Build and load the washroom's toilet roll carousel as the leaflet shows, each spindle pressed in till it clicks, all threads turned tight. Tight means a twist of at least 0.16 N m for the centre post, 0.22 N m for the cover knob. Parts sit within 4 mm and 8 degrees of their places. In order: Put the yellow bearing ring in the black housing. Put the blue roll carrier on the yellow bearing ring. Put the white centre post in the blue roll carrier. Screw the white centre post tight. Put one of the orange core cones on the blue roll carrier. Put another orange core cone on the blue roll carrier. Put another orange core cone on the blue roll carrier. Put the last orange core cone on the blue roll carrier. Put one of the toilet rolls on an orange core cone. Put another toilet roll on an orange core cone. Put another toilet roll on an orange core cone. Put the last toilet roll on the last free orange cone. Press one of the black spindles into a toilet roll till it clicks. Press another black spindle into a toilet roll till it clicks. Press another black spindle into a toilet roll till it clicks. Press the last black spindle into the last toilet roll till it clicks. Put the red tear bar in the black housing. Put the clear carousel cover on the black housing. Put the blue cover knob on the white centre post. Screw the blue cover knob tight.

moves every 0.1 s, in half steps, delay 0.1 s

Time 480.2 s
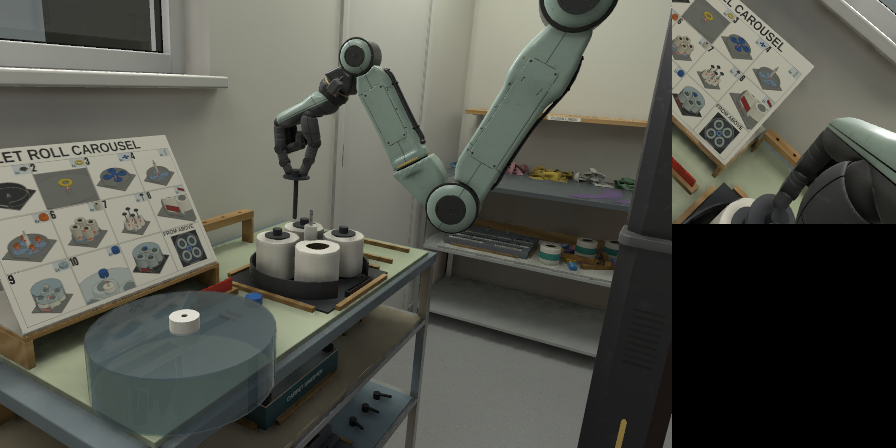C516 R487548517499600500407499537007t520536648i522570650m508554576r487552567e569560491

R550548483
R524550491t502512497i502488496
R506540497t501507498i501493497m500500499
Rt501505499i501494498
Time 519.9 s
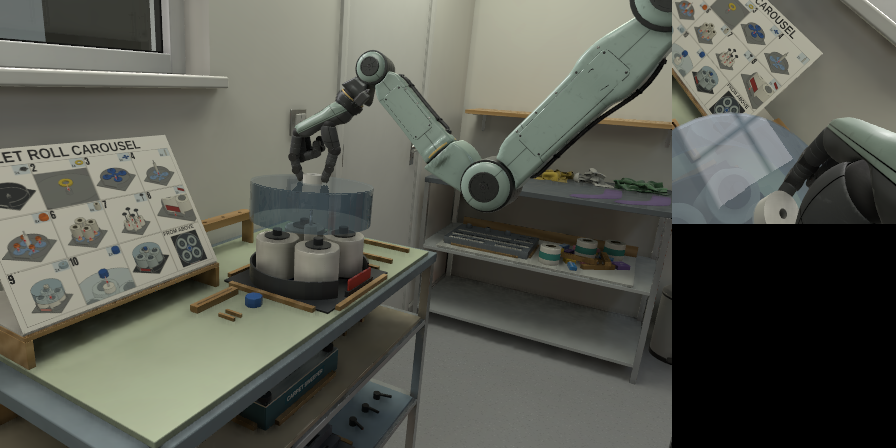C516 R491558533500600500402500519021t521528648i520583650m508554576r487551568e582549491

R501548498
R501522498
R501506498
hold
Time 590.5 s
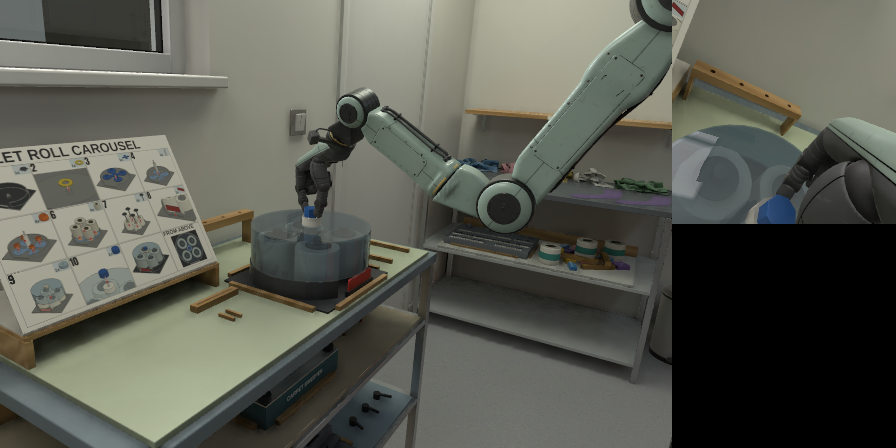C516 R491572533499600499455500589016t520531648i521579650m508554575r487551567e580551478

R499498497502582497500
R498498499499582497500t503518495
R498498499499580497500
R501498498499556497500
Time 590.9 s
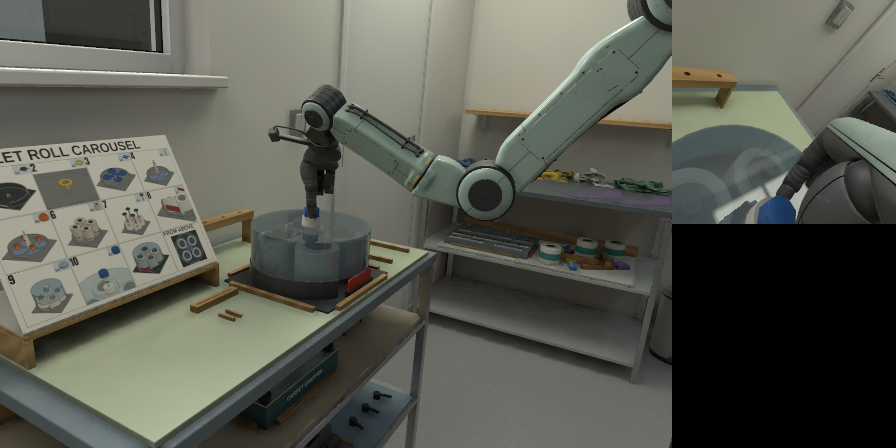C516 R491572533499600500516501599017t519531648i521579650m508554575r487551567e567543478

R500498500499524497500
hold
hold
Rt503512497i501489497
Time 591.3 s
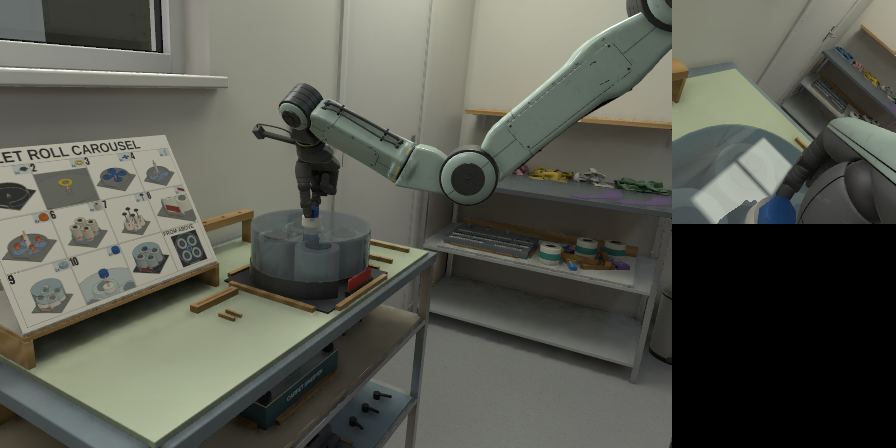C516 R491572533500600500533500594017t519531648i521579650m508554575r487551567e564540479

Rt500503500i500497500
Rt500499500i500501500
hold
Rt500499500
Ri500501500
Rt500497500i499503500
Rt500496500i499504500
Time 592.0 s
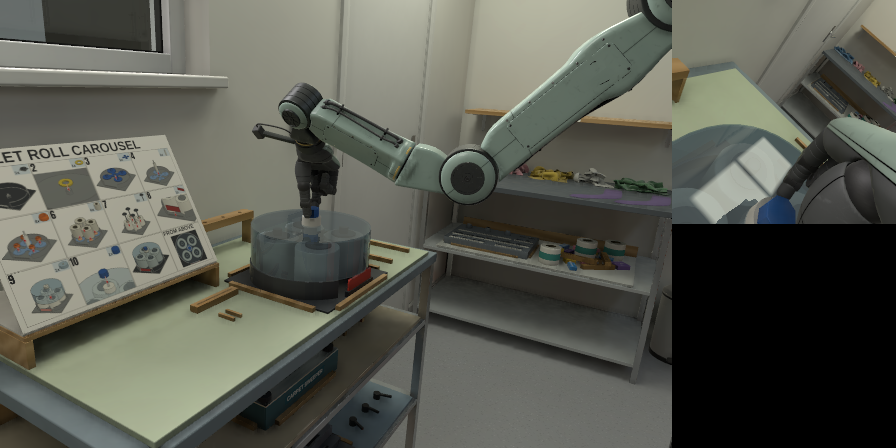C516 R491572533500600500533500594021t519528649i521582650m508554575r487551567e564540479

Rt501498500m500500501r500500501
Rm500499506r500498506
Rm500499507
Rm500500507r500499506
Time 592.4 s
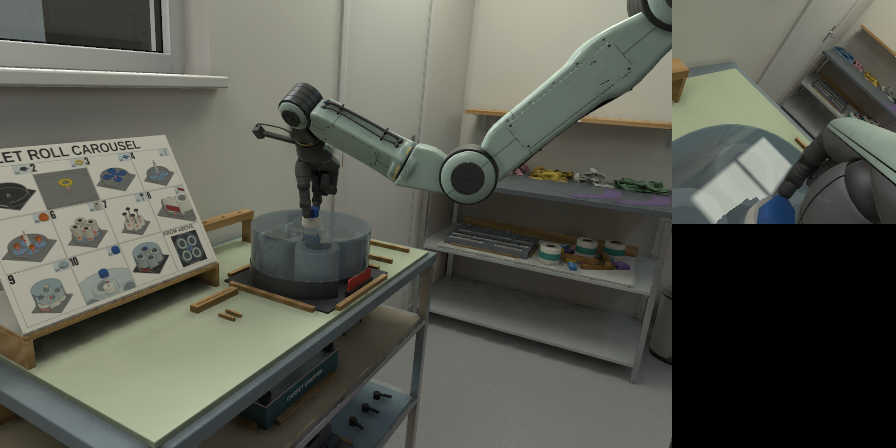C516 R491572533500600500533500594024t519526649i520585650m508553580r487549572e564540479

R500500500500490500500i499501500m500500507r500499507
R500500500500458500500m500500506
R501500498500430500500m500499504r500499504
R503500499500422500500m500500502
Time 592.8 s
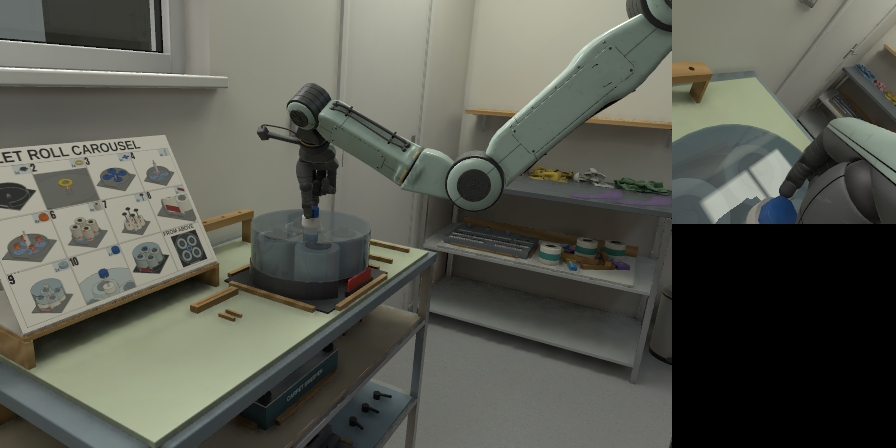C516 R491572533501600499504501600025t519526649i520587650m508553588r487548579e570545478

R502500501499420502500m500500502r500500501
R502500501499420502500
R500500500501422503500
R500500500499422502500
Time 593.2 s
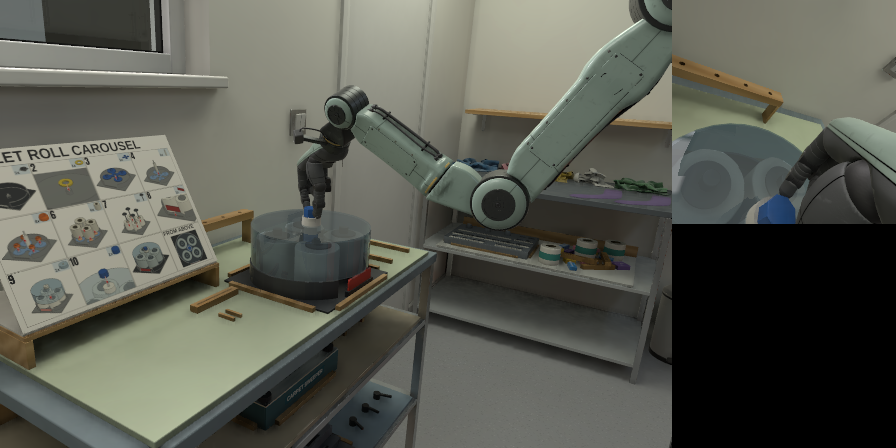C516 R491572533501600500446500584025t519526649i520587650m508552589r487548580e582552479

R502500501499424502500
R501500503499424502500
R502500501499424502500
R500500500497426501500
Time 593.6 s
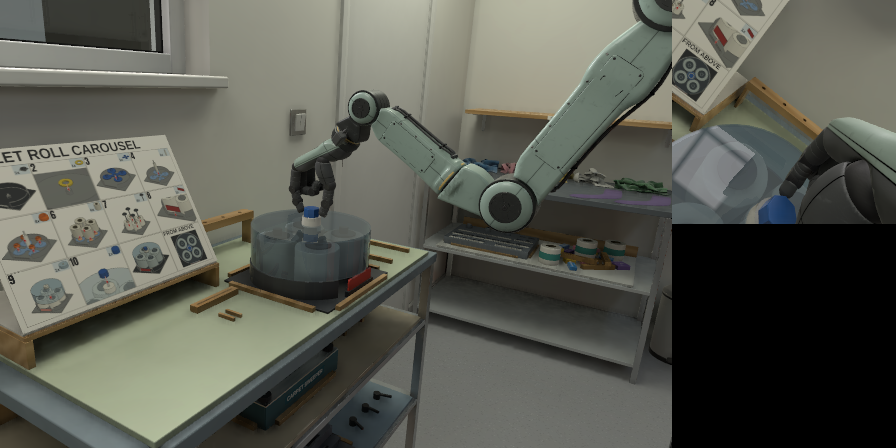C516 R491572533501600501408501540025t519526649i520587650m508552589r487548580e586553485

R499500502497426501500
R499500502497426501500
R502500501497424501500
R502498501497422501500
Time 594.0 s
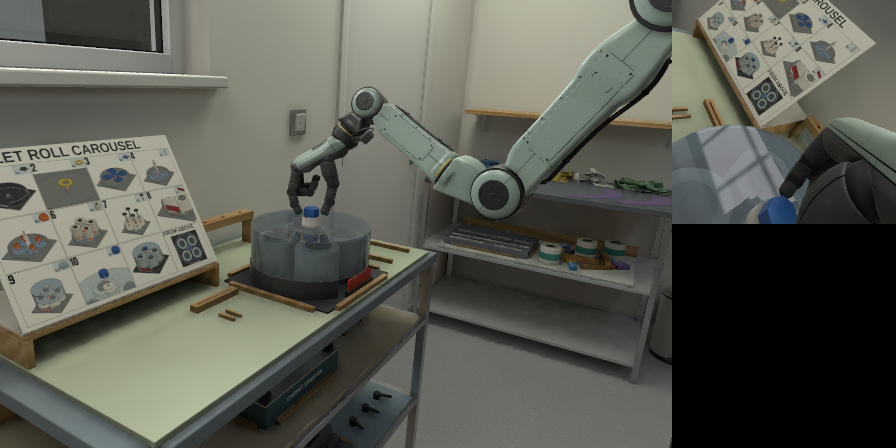C516 R491572532501600500401501483025t519526649i520587650m508552589r487548580e583548494

R499498502498420499500
R499500502498420499500
R500498500497448501500
R502498501497482501500
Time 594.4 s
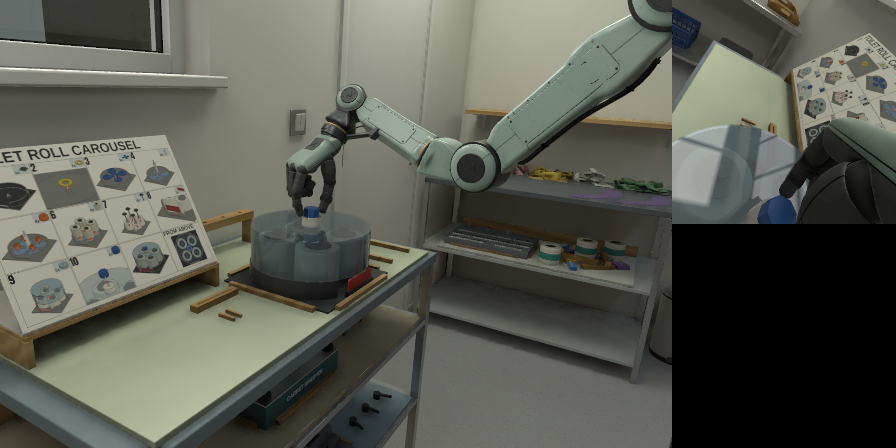C516 R491572533500600500423500436025t519526649i519587650m508552590r487548580e575538504

hold
hold
Rt500501500i500498500
Rt500505500i500495500
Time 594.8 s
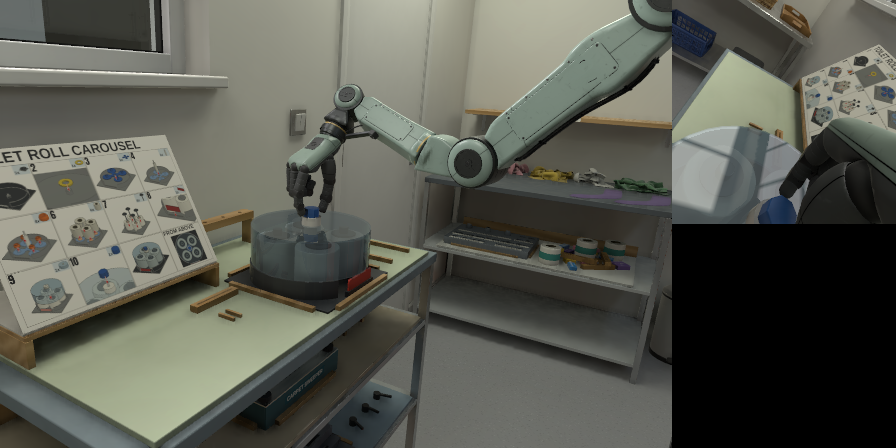C516 R491572533500600499424500435024t519526649i520586650m508552589r487548580e575538504

Ri501494500
Rt500505500i501494500
Rt500504500i501494500
Rt500505499i500493499
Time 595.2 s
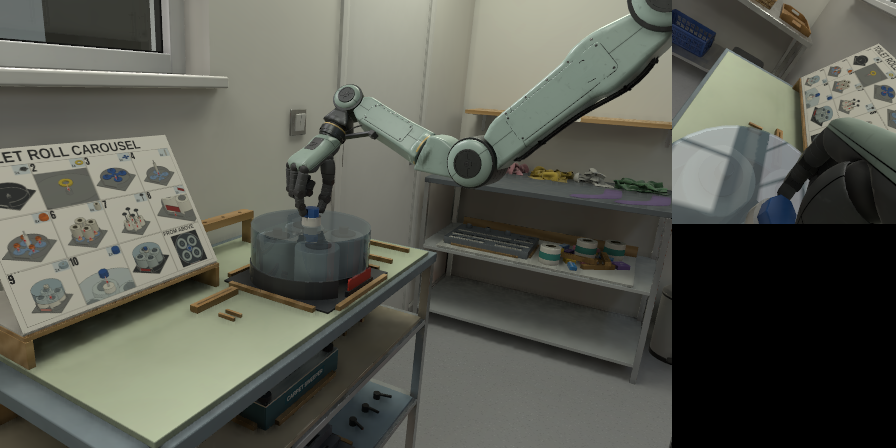C516 R491572533500600499424500435017t519531649i520581651m508552590r487548580e575538504

Rt502520494i503479493m500500497r500500497
Rt504534488i506466487m500499496r500500496
R500498500502502501500t505538485i507463484
R501496498502516501500t504539485i506462484m500500496r500500497
R501496498501532498500m500500496r500500497
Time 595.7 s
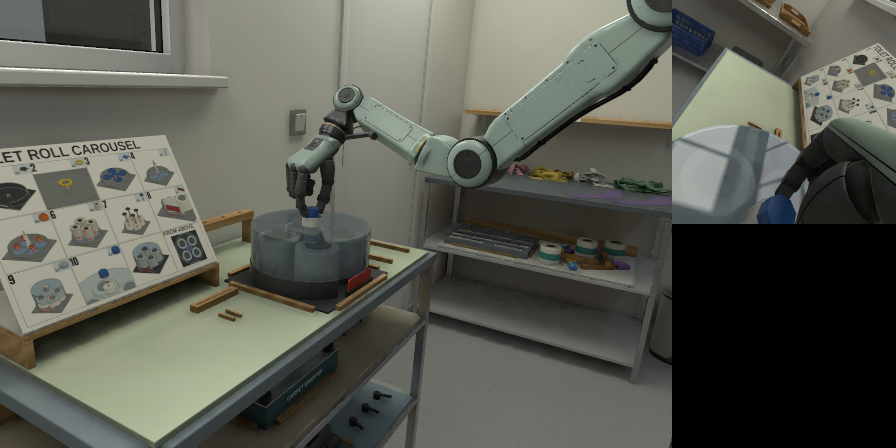C516 R491573533500600500423500437013t519533648i522579650m508552586r487548576e576539503

R500496500501538498500t506539485i506463484m500500496r500500497
R500496500500540500500m500500496r500501497
R502496501502540501500t508540484m500500496r500501497
R502496501503540499500
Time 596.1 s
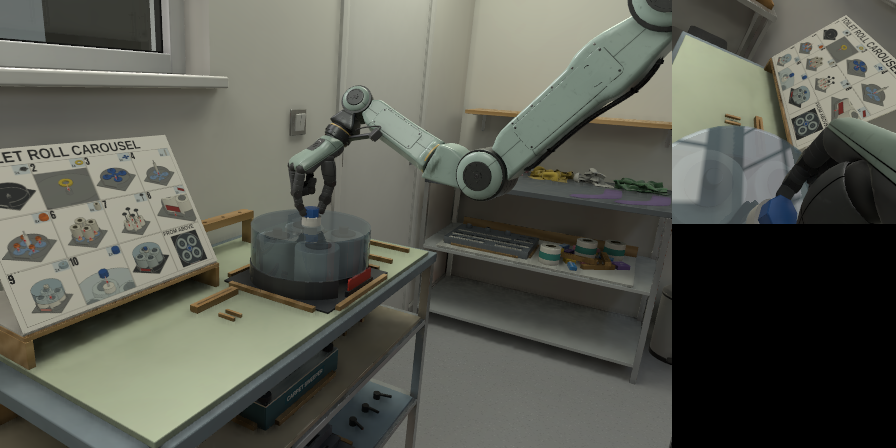C516 R491573533500600499408500462014t516533648i522578650m508552580r487549572e581545498

R500496500501540498500t509539484m500501497r500501497
R499496502501540498500
R501496503503540499500t512539484m500501498r500501498
R501496503503540499500
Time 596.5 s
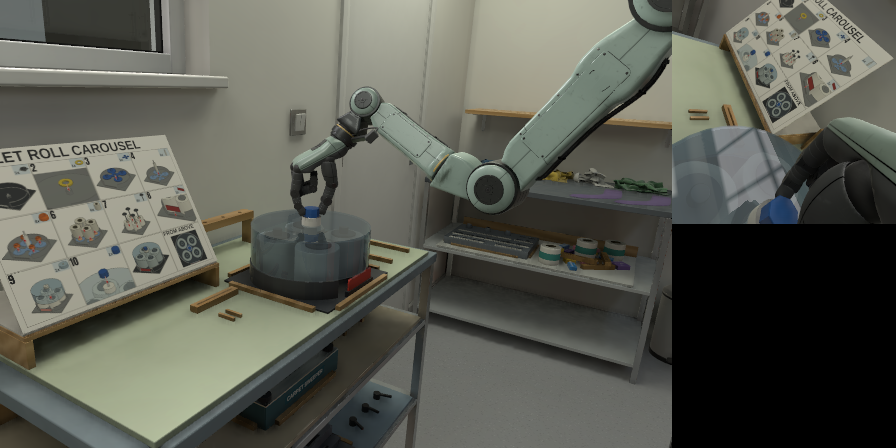C516 R491573532500600499400500491014t515533648i522578650m508553577r487550569e584549492

R501496503501542498500m500501499r500501499
R502496501501542498500
R501496503503542499500t514539484
R501496503503542499500
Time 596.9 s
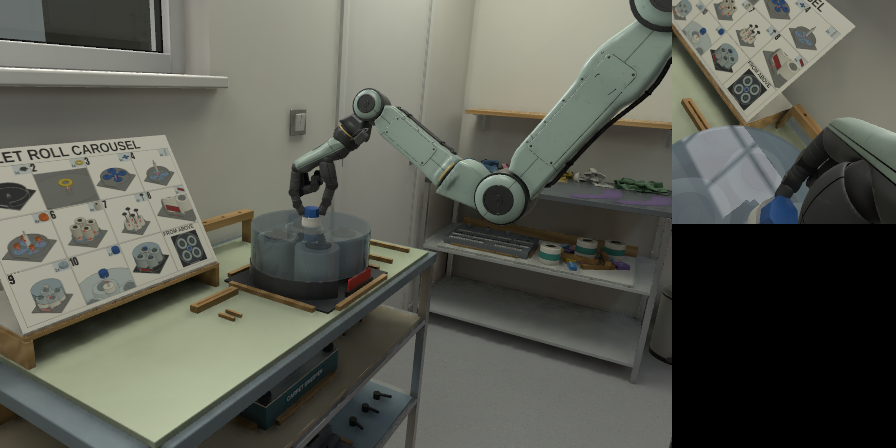C516 R491573532500600499402500522014t513533648i523578650m508554576r487551568e586552487

R502496504501542498500t517540484
R502496504501540498500
R502496504501532498500t519540484
R502496504501522498500
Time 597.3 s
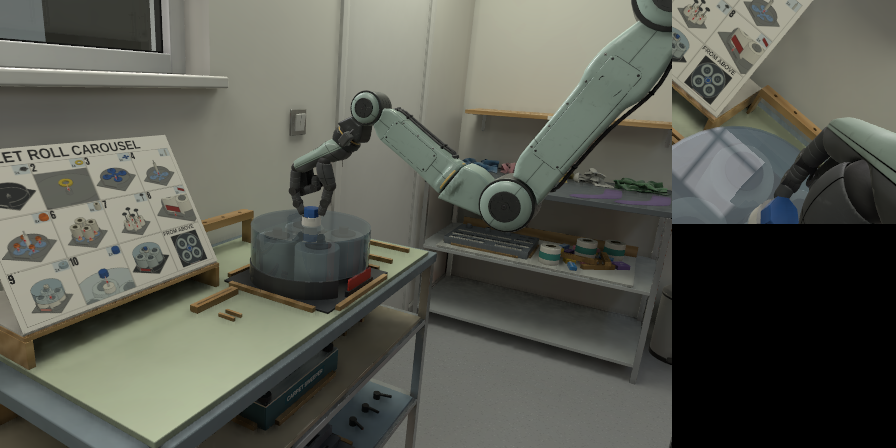C516 R491573532500600499411500546014t511533648i523577650m508554576r487551568e587553484

R502496504501518498500t522540484
R503496502501516498500
R502500501500494500500t523541483
hold
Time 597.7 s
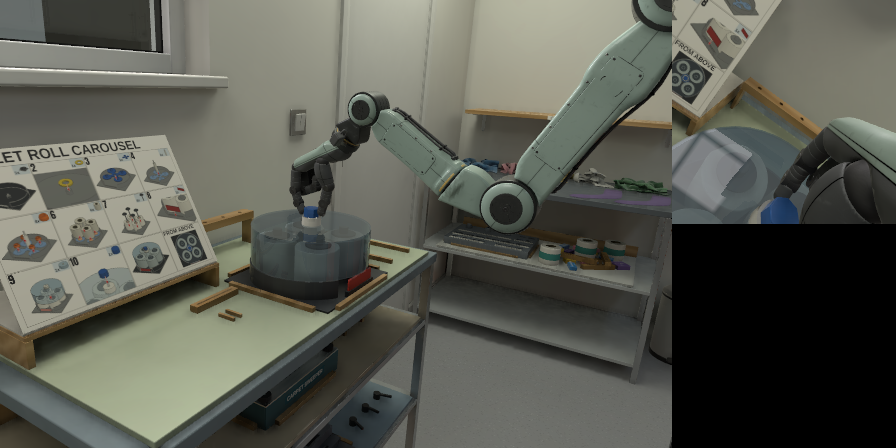C516 R491573532499600500417499556014t511533648i524577650m508554576r487551568e587554483

Rt524541483i504466485
hold
hold
R502500501500500500500t524542482i506467486
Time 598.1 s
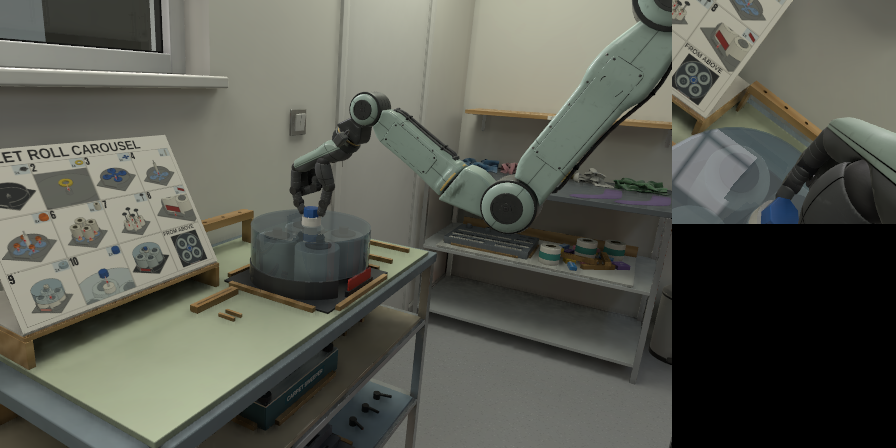C516 R490573532499600500414499552015t512532648i521577649m508554576r487551568e587554483

hold
hold
Ri504465485
hold
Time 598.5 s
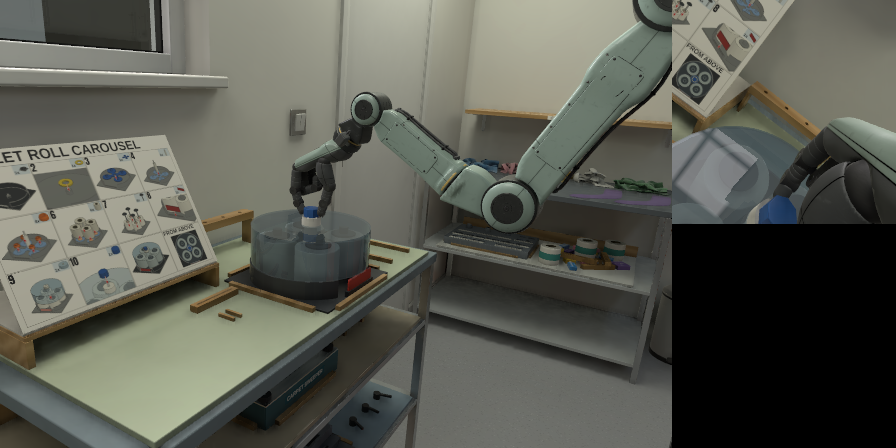C516 R491573533498600500414499550014t516533648i524577650m508554576r487551568e587554483

R500500500500500500500
Ri506467486
hold
hold
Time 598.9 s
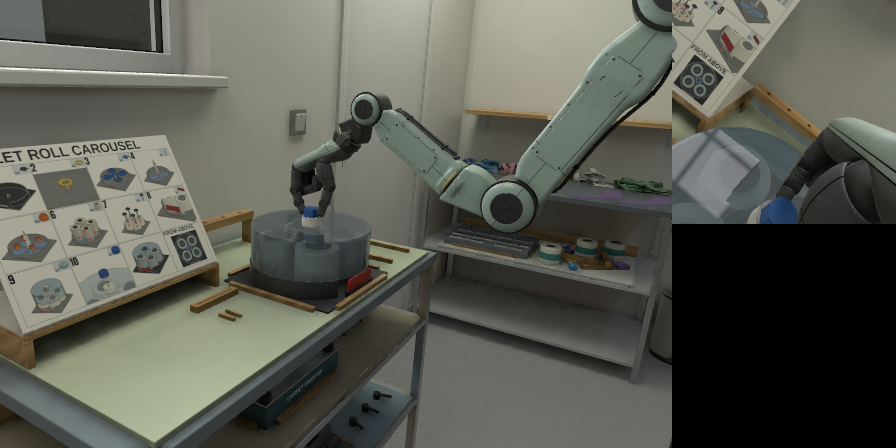C516 R491573533498600500413499549015t517532648i523578650m508554576r487551568e587554484

Rt519541482i503465484
R498500496
hold
Rt512524493i501479493
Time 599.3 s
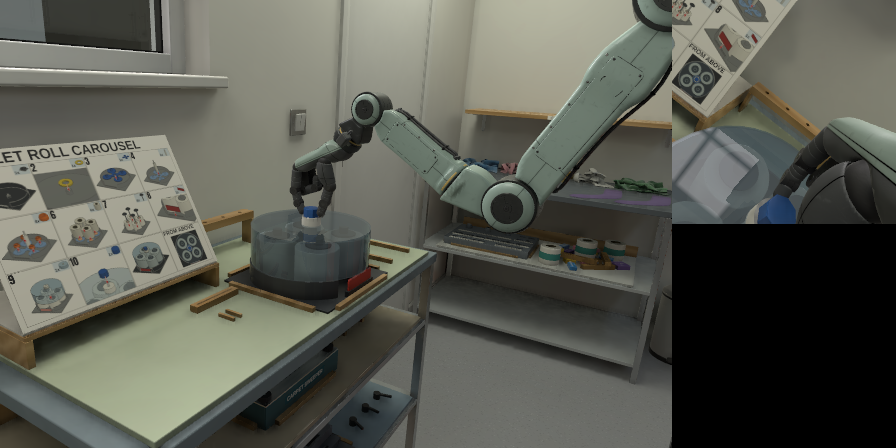C516 R491573533498600500413499549015t518532648i524578650m508554576r487551568e587554484

Rt501502500i500498500
Rt500499500i500501500
hold
Rt502500500i500501500
hold
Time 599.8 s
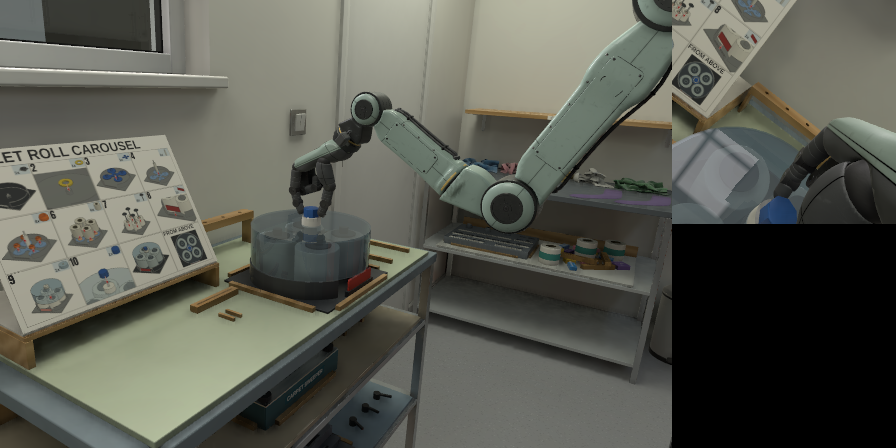C516 R491573533498600500413499550019t517529649i524580650m508554576r487551568e587554483

Rt502497500i500504500
Rt502493499i498509499m500499506r500498505
Rt502492499i496509499m500499507r500497508
Rt501496500i496505500m500500507r500498509
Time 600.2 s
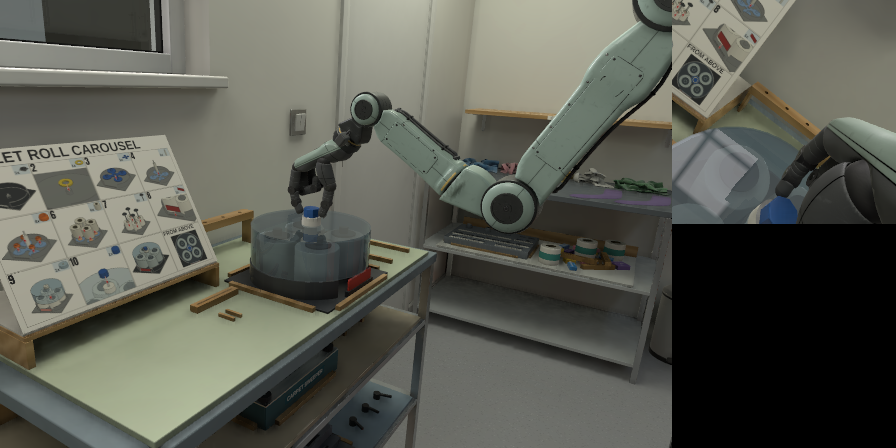C516 R491573532498600500414499550028t519523648i522588650m508553581r487549572e587554483

Rt500500501i497500500m500500507r500499507
Ri499499500m500500506
Rt500502500m500499505r500500502
hold
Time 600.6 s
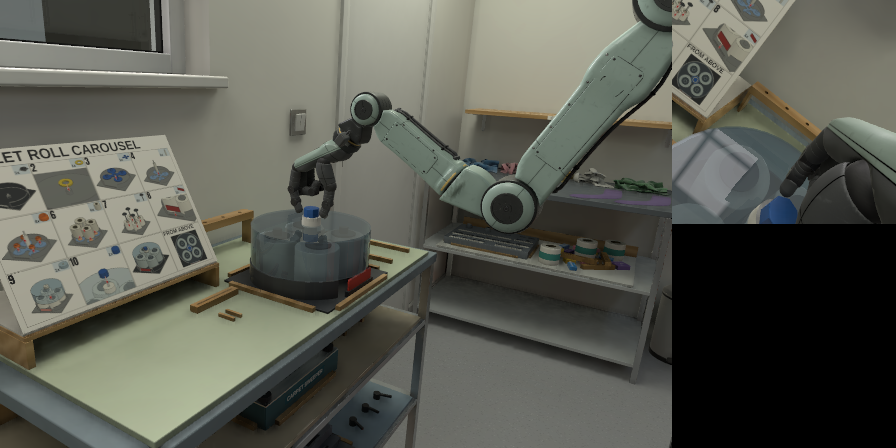C516 R491573532498600500414499550028t520523649i520588650m508553588r487548579e587554483

Rr500500501
R500494500500502500500t500499500i500501500
R500484500501506498500
R499474497499506497500
R499470497
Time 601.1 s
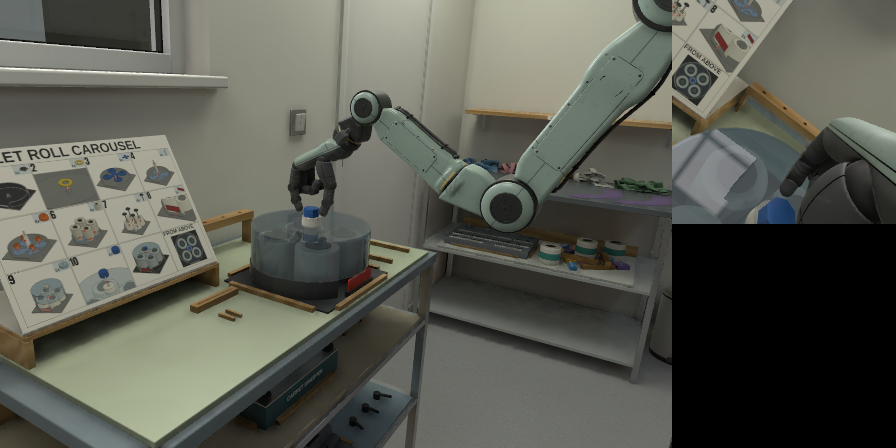C516 R491570532499600500415500553028t520523649i520589650m508552589r487548580e585553484

R500474500500500500500
R499486502
hold
hold
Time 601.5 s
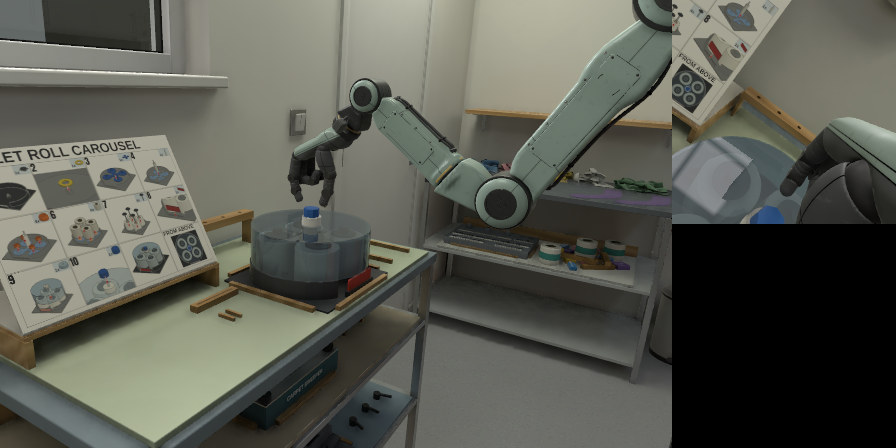C516 R491566532499600499415500553029t520523649i520589650m508552589r487548580e584552484

R513476494t500498500i500502500
R528452484t500495500i500505500
R547450474t500494500i500506500
R561462466t500495500
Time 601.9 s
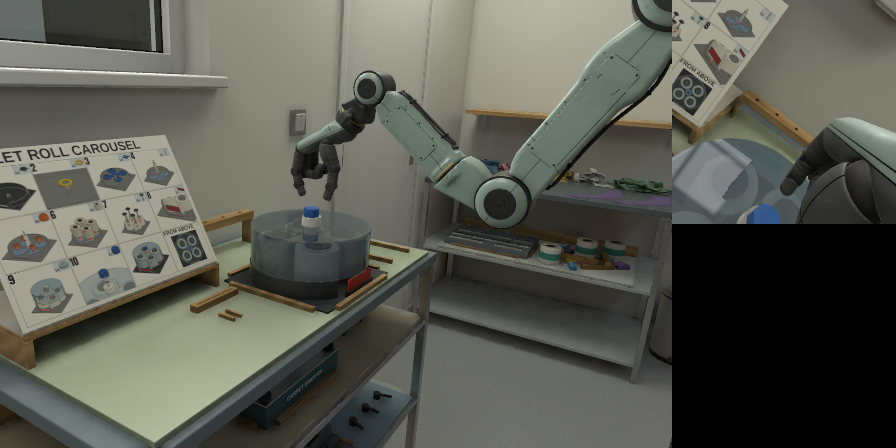C516 R495559530499600500415499553033t520520649i520592650m508552589r487548580e585553484

R558472469500498500500
R544482477
R523490488
hold
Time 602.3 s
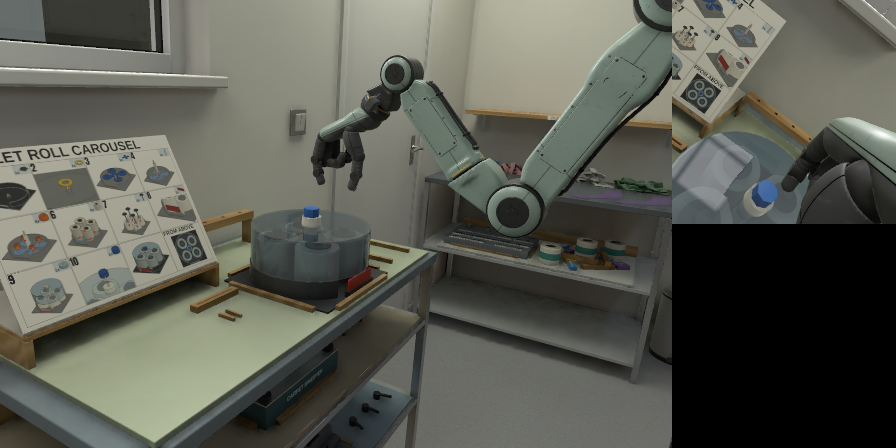C516 R506554524498600500415498552038t519517649i520595650m508552589r487548580e590556481

hold
hold
hold
hold
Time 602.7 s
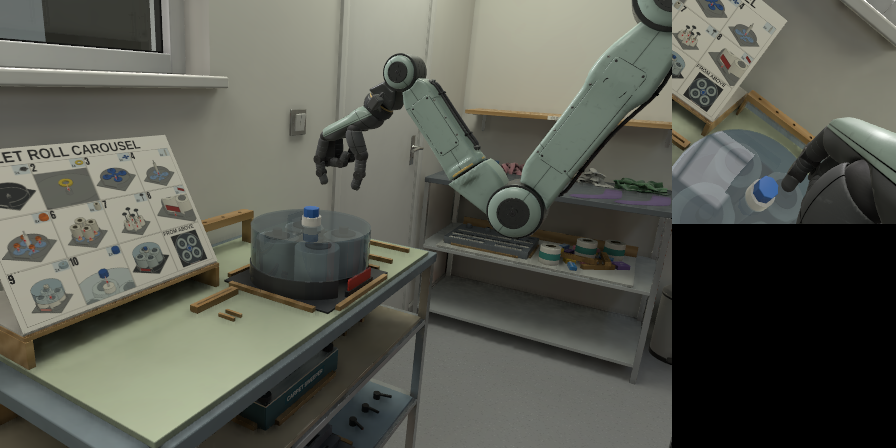C516 R506554524499600500415499552038t519517649i520595650m508552589r487548580e589555481

hold
hold
hold
hold
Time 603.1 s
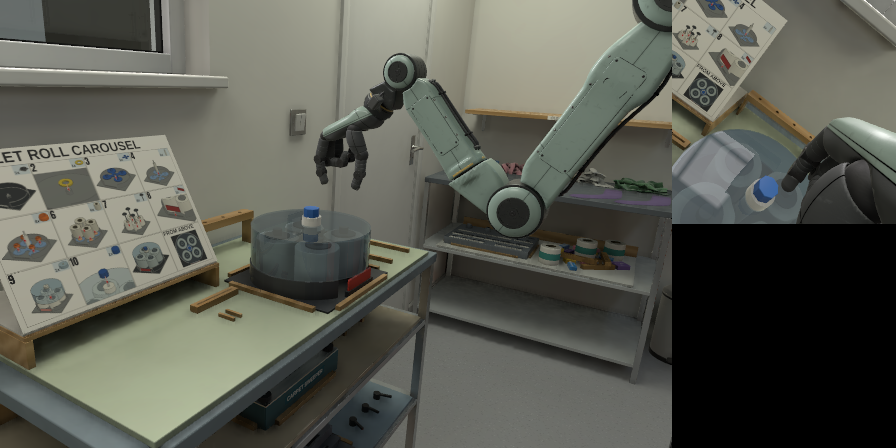C516 R506554524499600500415499552038t519517649i520595650m508552589r487548580e589555482

hold
hold
hold
hold
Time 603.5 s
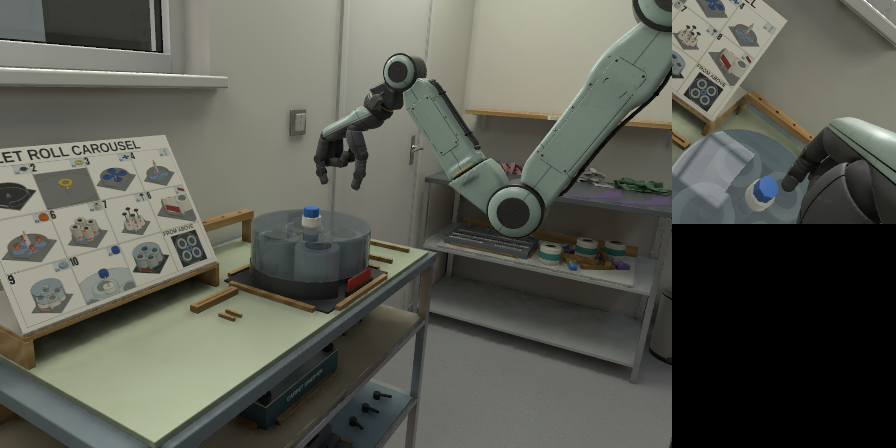C516 R506554524499600500415499552038t519517649i520595650m508552589r487548580e589555482

done
